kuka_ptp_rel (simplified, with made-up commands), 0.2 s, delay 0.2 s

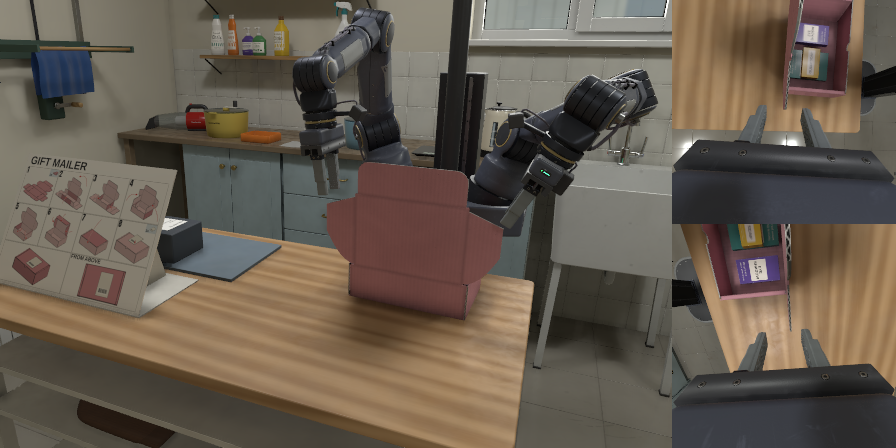R joints -33 46 -42 70 17 74 -92, 564 -138 235, -1 13 -99, 100 -4 -1, 45. L joints 31 54 56 57 -35 88 -79, 593 225 228, -4 -46 -89, -100 4 3, 45. Torso joints 580. Base. Camera 1515 272 498, -88 -36 -32, -39 92 1

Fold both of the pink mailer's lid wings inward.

R: PTP_REL {A1 0.07, A2 0.11, A3 0.01, A4 -0.16, A5 0.05, A6 0.07, A7 -0.01}
L: PTP_REL {A1 -0.08, A2 0.10, A3 -0.04, A4 -0.18, A5 -0.03, A6 0.07, A7 -0.04}
